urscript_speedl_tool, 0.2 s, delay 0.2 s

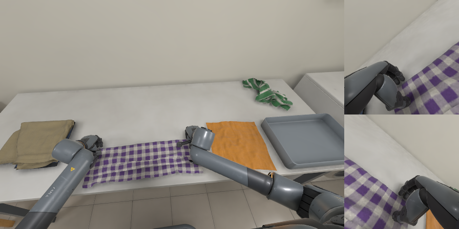R 91 666 403, 1 100 0, -9 0 100, 43, tips 17 17 124, 26 76 124, 6 77 124, -15 77 121. L -363 666 350, -2 100 -1, 16 0 -99, 43, tips 16 -17 124, 26 -76 125, 6 -77 124, -15 -77 121. Base. Head -7 49. Camera 1488, 0 75 66, 100 0 0

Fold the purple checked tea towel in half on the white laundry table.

speedl(in_tool([0.000, 0.000, 0.016, 0.00, 0.00, 0.00]), a=5) # right
rq_move(141) # right
set_thumb([0.000, 0.000, 0.000]) # right
set_index([0.000, 0.000, 0.000]) # right
set_middle([0.000, 0.000, 0.000]) # right
set_ring([0.000, 0.000, 0.000]) # right
speedl(in_tool([0.000, 0.000, 0.013, 0.00, 0.00, 0.00]), a=5) # left
rq_move(140) # left
set_thumb([0.000, 0.000, 0.000]) # left
set_index([0.000, 0.000, 0.000]) # left
set_middle([0.000, 0.000, 0.000]) # left
set_ring([0.000, 0.000, 0.000]) # left
set_base([0.000, 0.000, 0.00])
set_head([0.00, 0.00])
